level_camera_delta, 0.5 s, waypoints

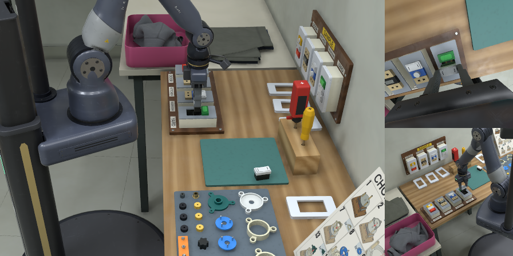R 30 844 1351, -1 100 0, 6 0 -100, 43. Base. Camera 943, 1 58 82, 100 -2 0

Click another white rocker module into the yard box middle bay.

R500523500500500500490 B500500500
